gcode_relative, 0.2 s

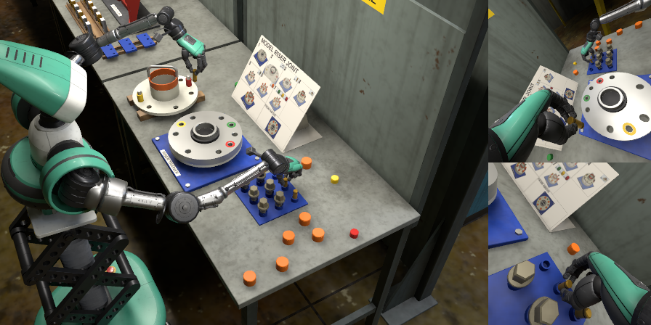R 717 -245 875, 5 1 -100, 90 44 5, 16, tips 15 29 124, 24 61 125, 6 60 125, -10 40 66, -22 39 59. L 586 203 1115, 0 1 -100, -65 76 0, 7, tips 15 -35 124, 24 -57 125, 6 -57 125, -10 -43 56, -22 -42 51. Base. Camera -23 -1310 2220, 34 63 -70, 88 -48 -1

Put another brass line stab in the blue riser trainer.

T1 G91 G1 X0.0 Y0.0 Z0.0 A0.0 B0.0 C0.0 S9.0
T1 M100 (thumb) 0.1 1.4 0.0
T1 M100 (index) 0.0 -2.5 0.1
T1 M100 (middle) 0.0 -2.9 0.0
T2 G91 G1 X0.0 Y0.0 Z0.0 A0.0 B0.0 C0.0 S0.0
